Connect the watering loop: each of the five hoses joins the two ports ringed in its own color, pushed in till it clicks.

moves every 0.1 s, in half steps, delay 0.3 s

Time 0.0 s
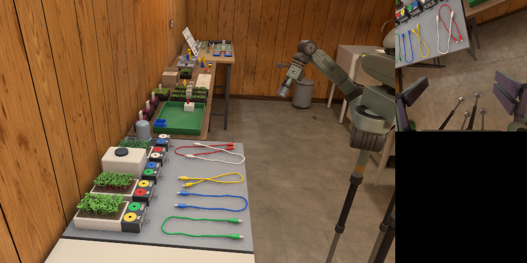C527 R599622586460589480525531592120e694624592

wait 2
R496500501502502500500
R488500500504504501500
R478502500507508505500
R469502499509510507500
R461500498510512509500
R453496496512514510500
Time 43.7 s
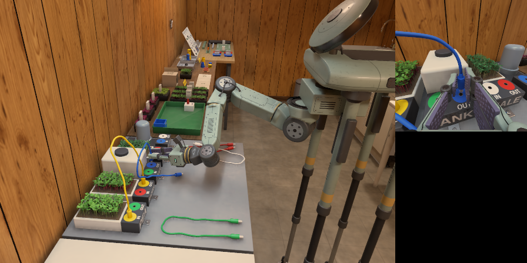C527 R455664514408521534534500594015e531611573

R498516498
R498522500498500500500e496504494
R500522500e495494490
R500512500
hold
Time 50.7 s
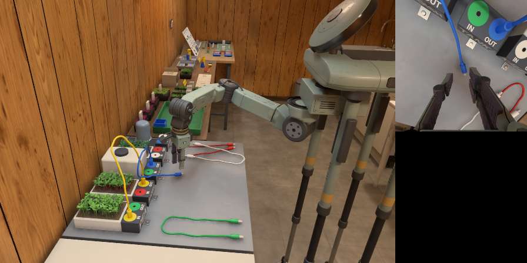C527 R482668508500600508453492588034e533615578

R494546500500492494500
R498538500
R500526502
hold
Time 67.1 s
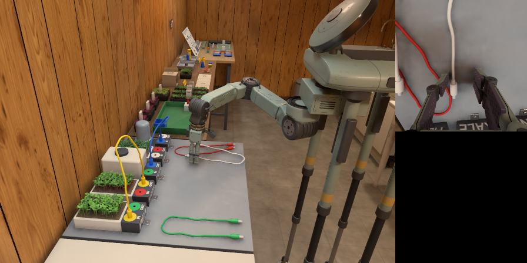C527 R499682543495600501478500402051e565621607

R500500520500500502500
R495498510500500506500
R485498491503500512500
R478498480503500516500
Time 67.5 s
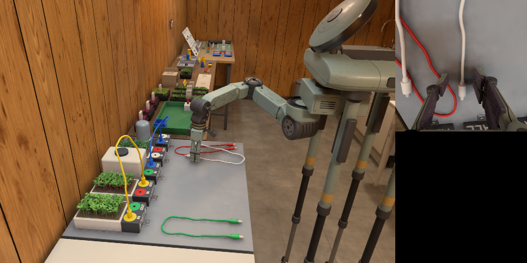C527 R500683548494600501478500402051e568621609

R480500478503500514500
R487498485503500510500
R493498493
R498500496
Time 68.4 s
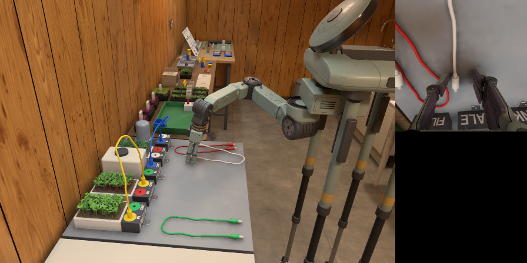C527 R495682545483598504478500402051e567621609

R500500500500500500460
R500500500500500500462
hold
R500500500
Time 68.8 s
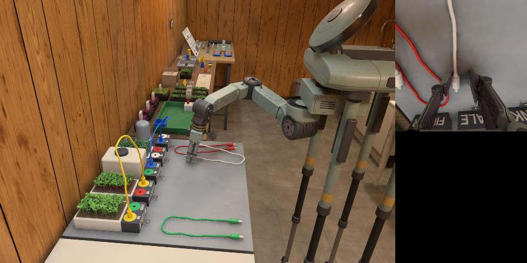C527 R495682545483598504478500402034e567621609

hold
hold
hold
hold
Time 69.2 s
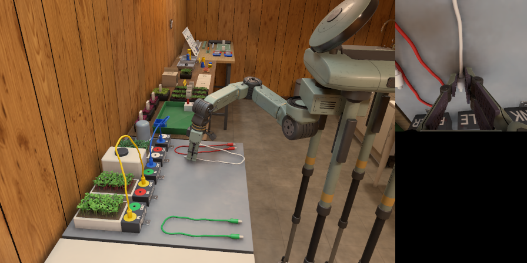C527 R495682545483598504478500402015e567621609

hold
R500498500
R500488500
R500472500500502500500
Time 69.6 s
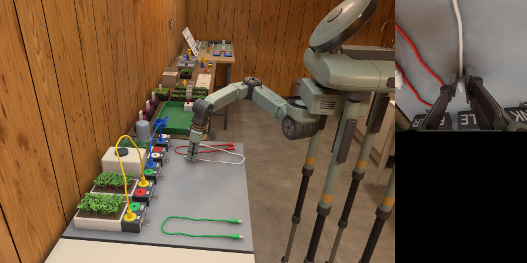C527 R495682545483598504478500402015e567621609

R500454500498508500500
R498446498496518502500
R494454495495536506500
R489470493493554509500
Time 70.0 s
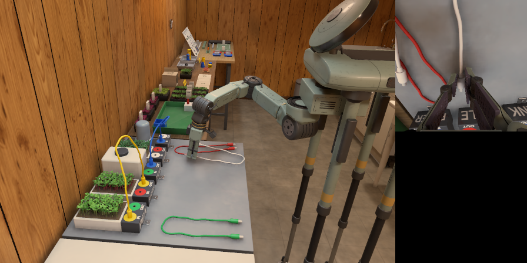C527 R495679545483598504477500403015e567619609

R487484491491566511500e494488495
R487490491489572513500e494494497
R487492489485574515500
R487492489483574515500
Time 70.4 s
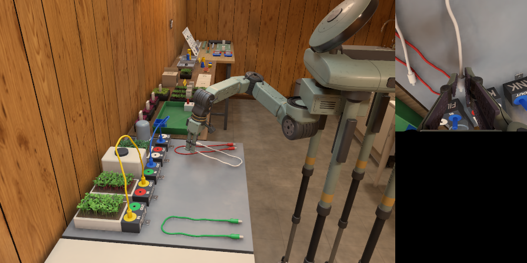C527 R494670544480598505450494414015e567614608

R487492489483574515500
R489492491481574516500
R489492489479574516500
R487490491479572518500
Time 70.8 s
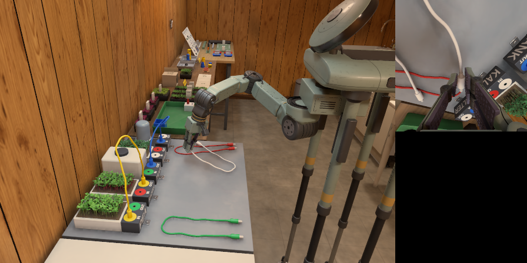C527 R491668542473596508415480452015e566613606

R487490489479572518500
R487492491477570518500
R487492491475570518500
R487492491473570518500
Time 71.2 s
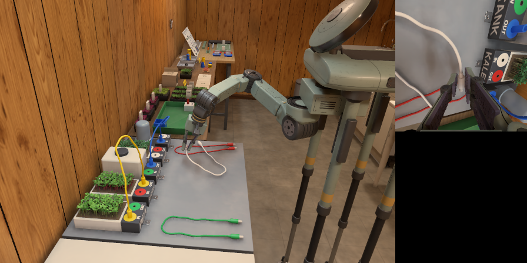C527 R488666540466594510406466505015e565611605

R487490489473570518500e485508493
R487492489473568518500
R487492489472568520500
R485490489472566524500
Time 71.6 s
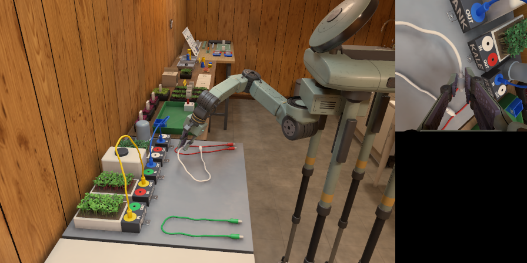C527 R486665538460591513427460555015e563610604

R479488490477564532500
R471488488481560540500
R463486487488552549500
R455484488493546557500
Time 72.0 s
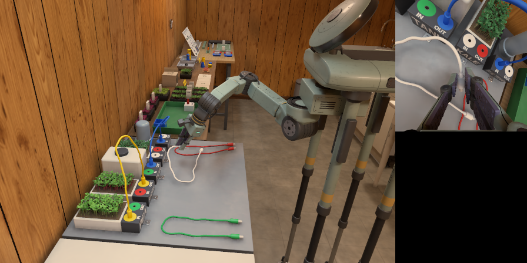C527 R482663536453587516468466589015e560612603

R453482488493542563500
R451480488491540567500
R453482488487534567500e448510456
R455486488487528565500e452484448
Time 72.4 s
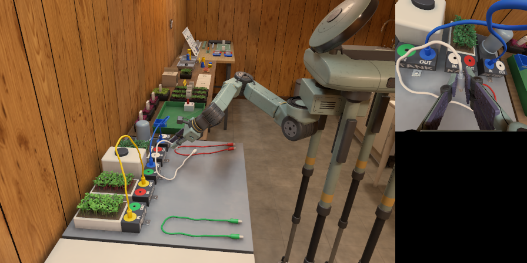C527 R474660533433568530514471595015e553612598

R455498496490520555500e460472447
R460512501495512541500e468476456
R467526511498504524500e479488470
R469532513501502512500e484500481
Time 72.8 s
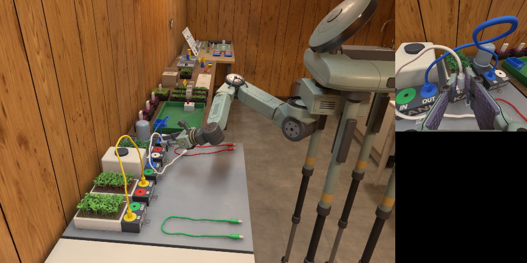C527 R465657531417535544544492589015e543612589

R477528512502500504500e491508493
R487520509500500502500
R494510504
hold
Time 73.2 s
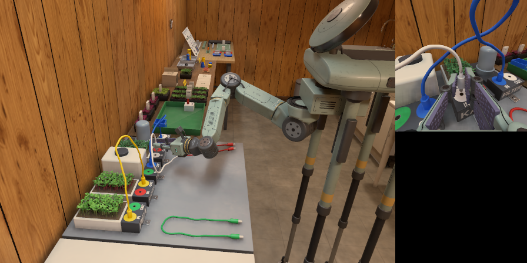C527 R457662533415522547548500588015e537609582

hold
hold
hold
R500508500
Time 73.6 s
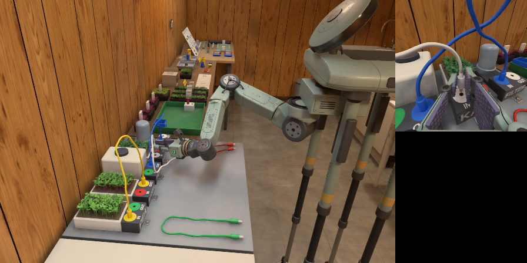C527 R456664534414521547548500588015e537611581

R500516502500500498500
R498524502e493504493
R500522500e493496489
R500514500e495494490
R500508500
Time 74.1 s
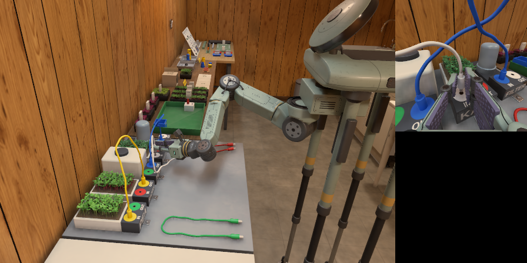C527 R456665534414522547548500588015e536612581

hold
hold
R500510500
R500514500
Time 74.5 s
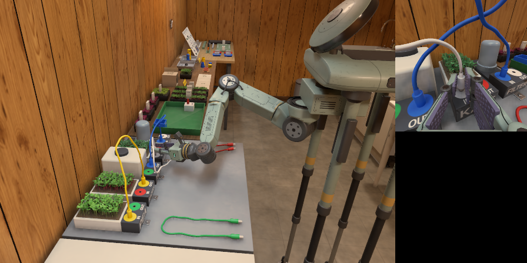C527 R456668534414521547548500588015e535611580

R500518500
R498520500
R498518500
R498518500498500494500
hold
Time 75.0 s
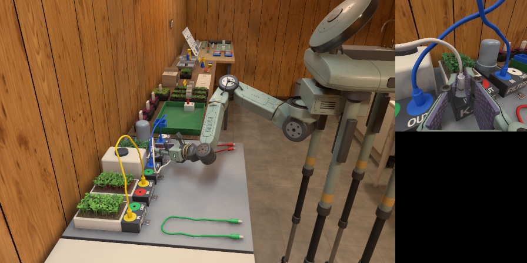C527 R456668534414520547548500588015e535612580

hold
R500508500500500498510
R500502500
R500496500500500500500
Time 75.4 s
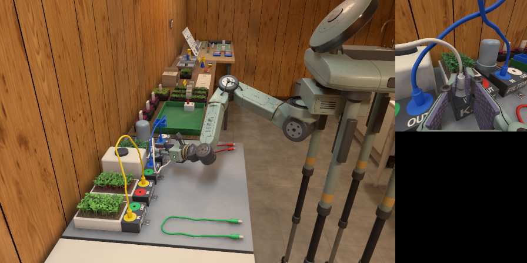C527 R456669534414521547548500588015e535612580

hold
hold
hold
R500498500
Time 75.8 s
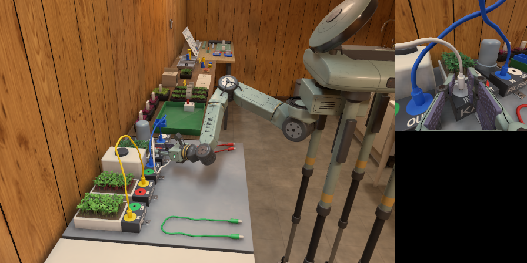C527 R456669534414520547548500588025e535612579

R500496498500500502500
hold
hold
hold
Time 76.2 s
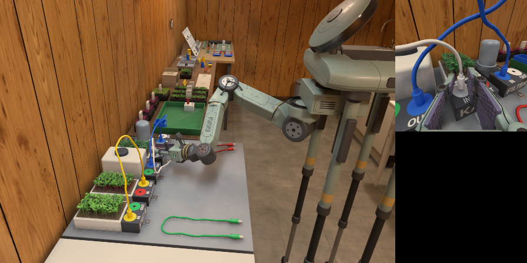C527 R456668534414520547548500588025e535612580

R502500500502500500475
hold
R500500500
hold
hold
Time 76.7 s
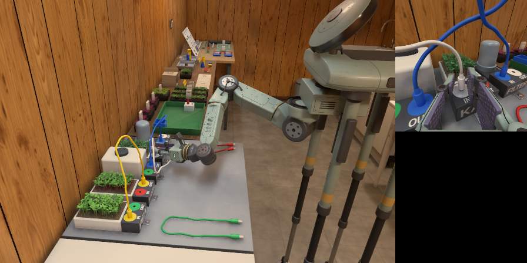C527 R457668534414520547548500588024e535612579

hold
hold
hold
hold
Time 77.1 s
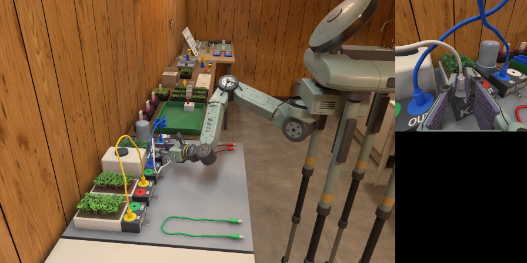C527 R457668534414519547548499588015e535612579

hold
hold
hold
R498510500498500498500
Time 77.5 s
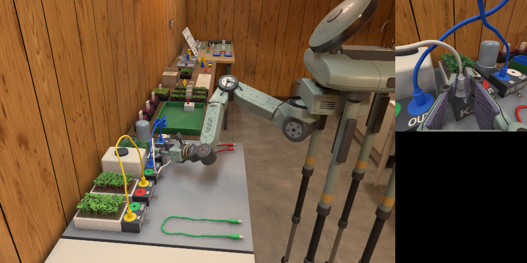C527 R457668534414519547548499588015e535612579

R498520502
R496528502496500494500
R494538502
R494542502
R494544502
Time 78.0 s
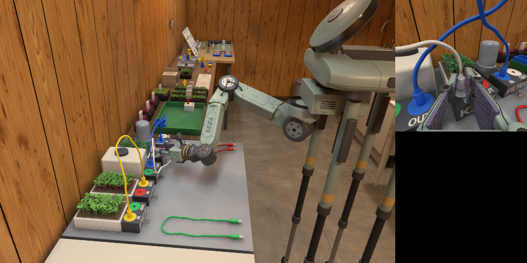C527 R457668534414519547548500588015e535612579

R494546502495498488500e498504496
R494546502e497494492
R494548502e495496488
R494550502e495500490
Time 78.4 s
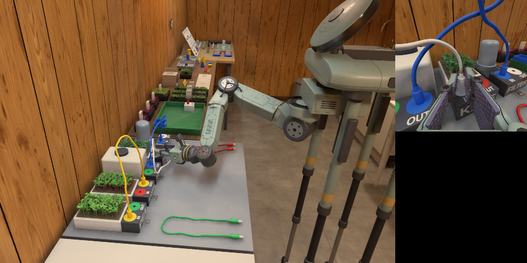C527 R457669534414518548548500587015e534614579

Re498504496
R492550503
hold
hold
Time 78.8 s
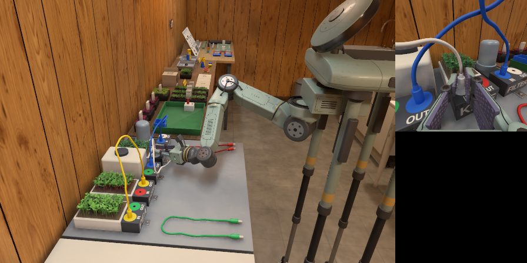C527 R457670534414517548548500588015e533610576

R496524502495500492500
R500504500498500500500
R500496500
R500492500
R498492500500500500500
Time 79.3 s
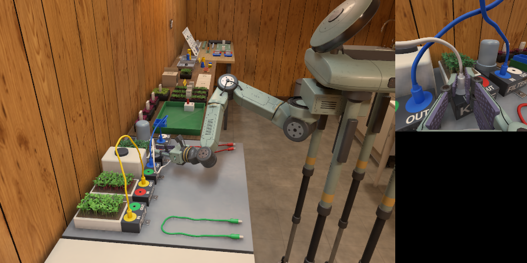C527 R457670534414517548548500588014e533610576

hold
hold
R500492500500500504519
hold
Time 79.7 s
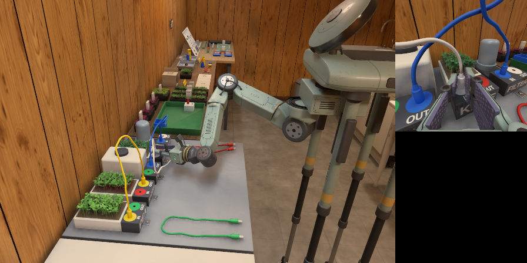C527 R457670534414518547548500588014e534609577

hold
hold
hold
hold
R504500498
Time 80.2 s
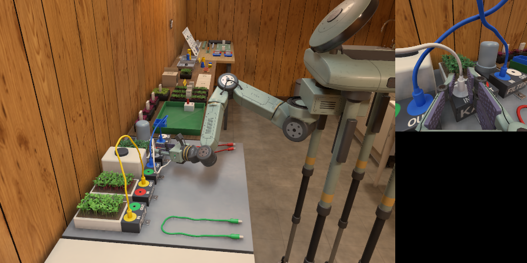C527 R457668534414517548548501588028e534609577

R510498495
R523492488500500498500
R537482481498500494500e506482498
R548468474493500485500e516466505
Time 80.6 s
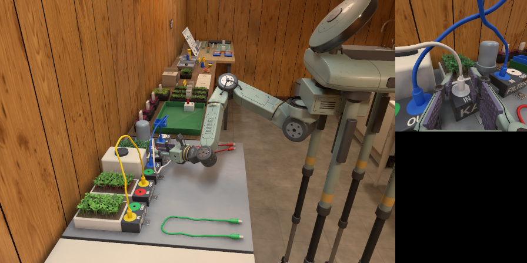C527 R457669534414517548548501588034e534609576

R556450471486500473500e534450517
R554444478487496459500e549450534
R547450488492490447500e555482556
R537466505501478436500e556522576
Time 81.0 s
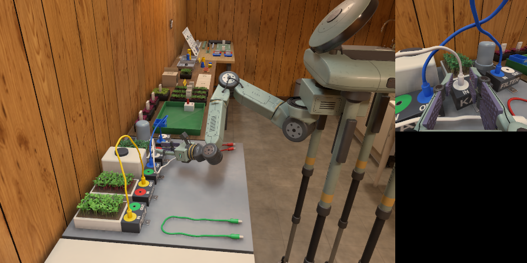C527 R464665530414522547548500588034e535605577

R524482522508466429500e560524573
R515490533510454429500e558530566
R511494535508446431500e549536556
R511498537507440435500e538534543
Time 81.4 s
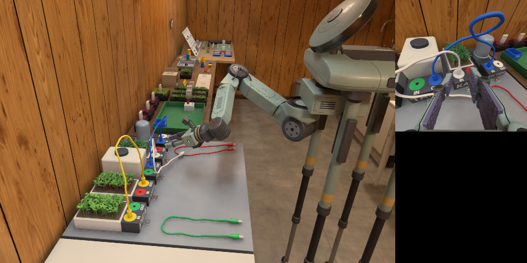C527 R474655527425553539540489591034e546601587

R513504539509434439500e529524530
R513514539512432447500
R513526541516428455500
R514536543519426460500
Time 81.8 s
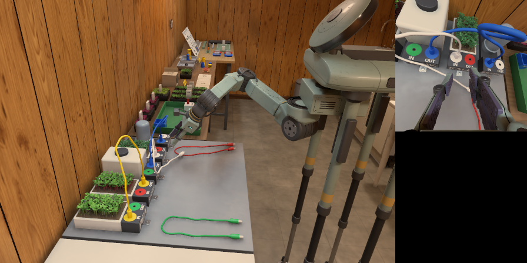C527 R477653534449583520495473596034e556607599

R513540541517428464500e502506504
R511534535514440471500
R506522526510456479500
R503514514507472487500
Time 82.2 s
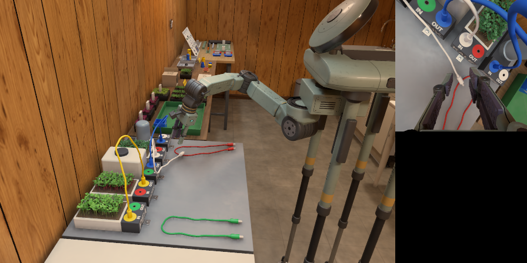C527 R480658543472596509441475577034e559611602

R502506506
hold
R500500500
hold
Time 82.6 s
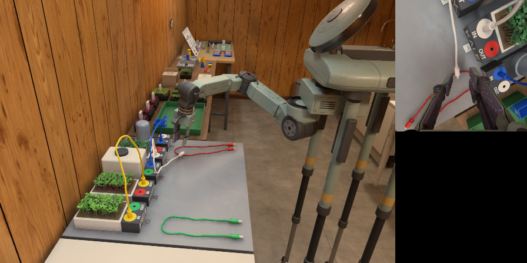C527 R481663548485598509416482551034e558612602

R498508498498498496500
R498522498497496490500
R498540498495494482500
R496556496494492476500
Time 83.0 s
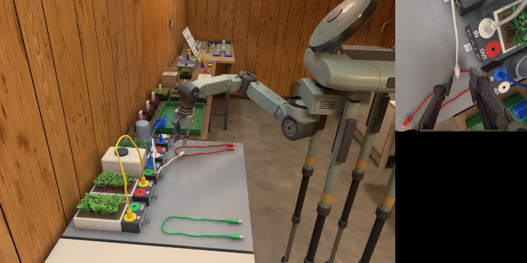C527 R481664548485598510415483550034e558612602

R496558498494492478500
R498554498
R500542500500498496500
R502530500
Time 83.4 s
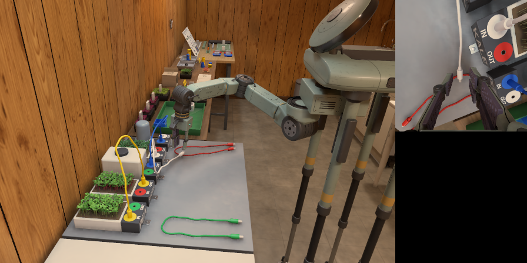C527 R481671548496600506412494547034e554616600

R500516502
R500506502
hold
hold
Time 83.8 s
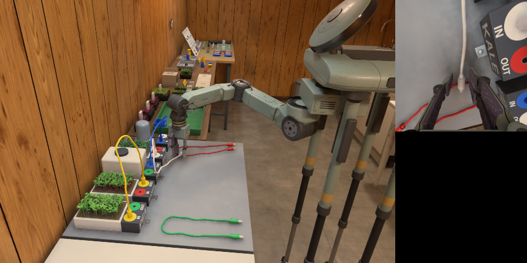C527 R481680548502600505410500544034e551621599

R500500500500500500467
hold
hold
hold
hold
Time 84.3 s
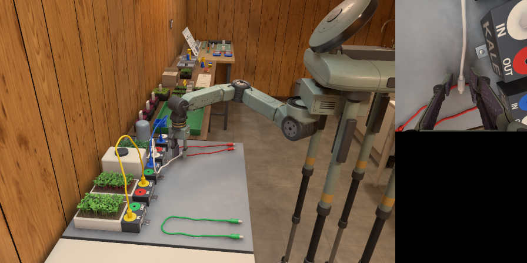C527 R481681548502600505410500544033e552622599

hold
hold
hold
hold
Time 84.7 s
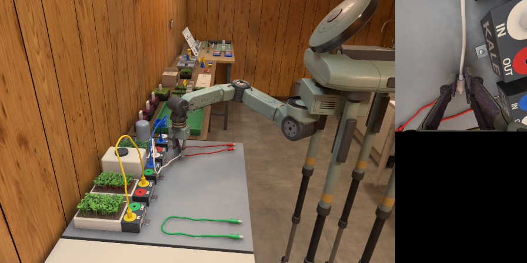C527 R481681548502600505410500544015e552622599

hold
R500494500
R500482500
R500464502500504502500
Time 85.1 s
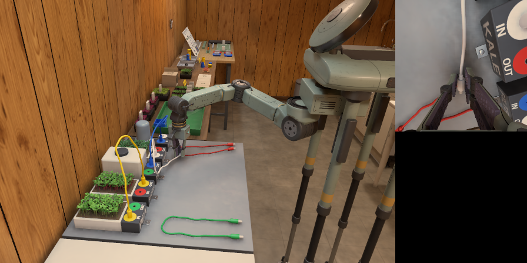C527 R481681548502600505410500544015e552622599

R502446504500510506500
R503446508503524512500
R505456514508538519500
R506472522508552527500
